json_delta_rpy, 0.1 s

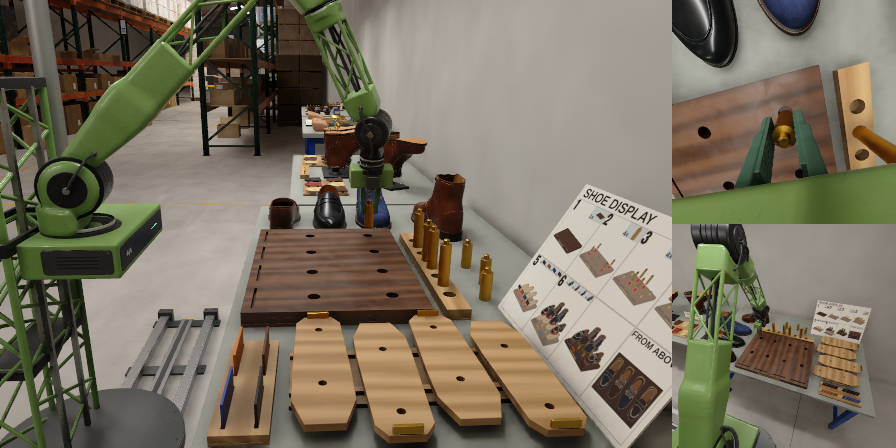R 762 155 95, 1 21 -98, 100 0 1, 24. Base. Camera 575 -1166 467, 7 95 -29, 100 -7 1

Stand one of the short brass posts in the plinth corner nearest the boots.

{"arm": {"position": {"x": 0.5, "y": 0.1, "z": -1.7}, "grip": 0.15}}
